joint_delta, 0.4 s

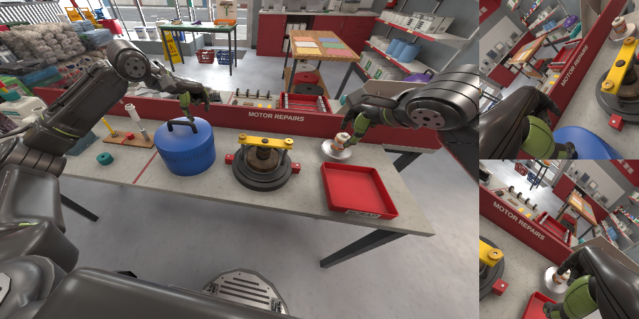R joints 73 50 -47 122 53 -97 55, 497 -206 250, 19 2 -98, 98 0 19, 31, tips 15 14 125, 15 77 126, 6 43 74, -10 40 66, -21 39 59. L joints 75 57 -51 103 79 -72 8, 538 235 241, 15 -7 -99, -83 53 -16, 31, tips 15 -14 125, 15 -77 126, 6 -43 74, -10 -40 66, -22 -39 60. Torso joints 359. Base. Camera 100 15 526, 66 13 -74, 19 -98 0

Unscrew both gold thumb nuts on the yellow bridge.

R580387403427477395627496t500503500i500498500m500501500r500500500l500500500 L540422470438550460417495t500497500i501505500m500500501r499500500l500500499 B500500500
